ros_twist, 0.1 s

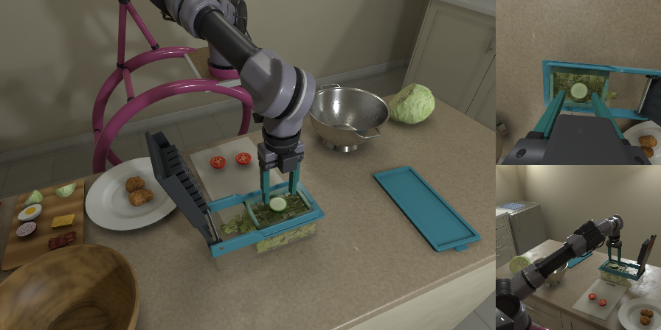R 95 -804 1036, 0 0 -100, -100 0 0, 52. Camera -109 -1206 1530, 24 70 -67, 93 -36 -5

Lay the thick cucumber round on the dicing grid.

twist: {linear: {x: 0.058, y: 0.002, z: 0.173}, angular: {x: 0.00, y: 0.00, z: 0.00}}
gripper: {position: 0.052}
